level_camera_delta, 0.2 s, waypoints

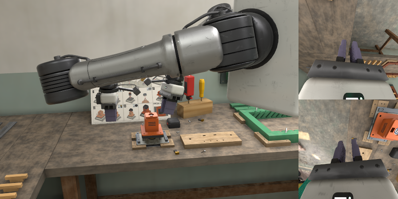R 60 368 944, -23 95 -21, -38 11 92, 20. L -152 378 915, 0 100 0, 2 0 -100, 15. Base. Camera 564, -1 32 95, 100 2 0

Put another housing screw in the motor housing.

R515480615482467551500 L650530520500486500504 B500500500
